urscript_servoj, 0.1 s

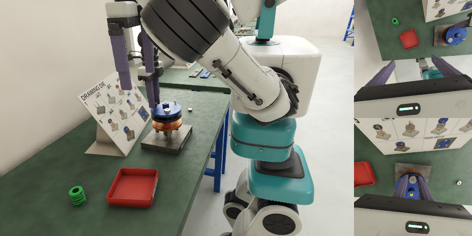R joints 100 20 -88 89 -80 96 -104, 467 -59 1019, 0 0 -100, -12 -99 0, 33. L joints 145 45 -106 96 131 -110 53, 366 238 1236, 0 0 -100, 0 -100 0, 128. Torso joints 367. Base. Camera 112 724 1394, 28 -84 -47, -96 -29 -5
servoj([1.7520, 0.3570, -1.5390, 1.5509, -1.4020, 1.6686, -1.8174]) # right
rq_move(188) # right
servoj([2.5388, 0.7927, -1.8532, 1.6722, 2.2900, -1.9241, 0.9184]) # left
rq_move(0) # left
set_torso([0.367])
set_base([0.000, 0.000, 0.0000])

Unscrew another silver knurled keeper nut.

servoj([1.7679, 0.3573, -1.5567, 1.5507, -1.3873, 1.6567, -1.3136]) # right
set_base([0.000, 0.000, -0.0001])
